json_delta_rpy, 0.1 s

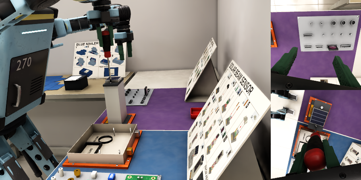R 419 21 339, 1 -1 -100, 86 51 0, 29. L 416 329 239, 1 1 -100, 26 97 1, 75. Base. Camera 723 -927 428, -21 94 -28, 98 19 -9

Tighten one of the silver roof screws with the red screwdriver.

{"right": {"position": {"x": -0.2, "y": 0.4, "z": -0.1}, "rotation": {"roll": 0.1, "pitch": 0.1, "yaw": -11.4}, "grip": 0.00}}
